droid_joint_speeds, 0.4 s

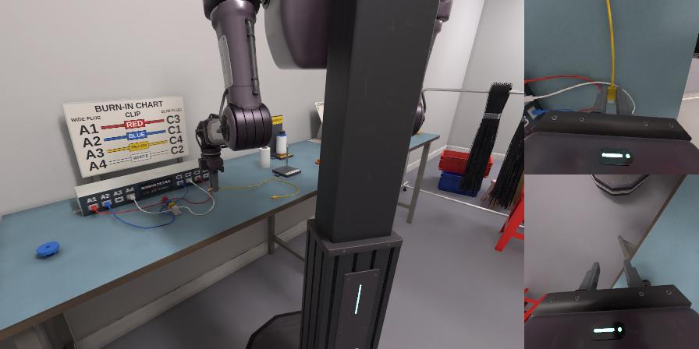R joints -4 -3 26 96 -22 -92 25, 404 -347 896, 0 1 -100, 48 88 1, 44. L joints -18 -5 11 100 4 -81 91, 340 281 843, 0 0 -100, -96 -28 0, 15. Torso joints 916. Base. Camera -533 278 1230, 91 -18 -37, -20 -98 -1

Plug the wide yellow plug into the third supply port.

[0.00, 0.00, 0.00, 0.01, 0.00, 0.00, 0.00, 0.60, 0.25, -0.09, 0.72, -0.19, -0.25, -0.01, -0.43, 1.00, 0.000, 0.000, 0.000, 0.000]
